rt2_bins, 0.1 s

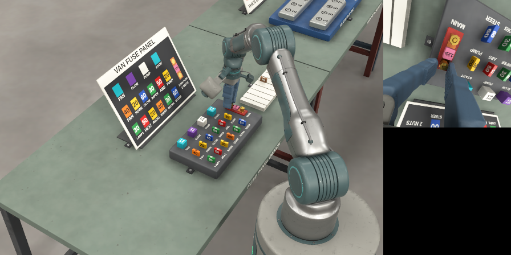R 374 -573 68, 3 10 -99, 23 97 10, 21. Base. Camera 122 967 1346, 18 -72 -67, -97 -25 0

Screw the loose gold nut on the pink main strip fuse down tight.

0 127 129 139 128 128 128 170 128 128 128
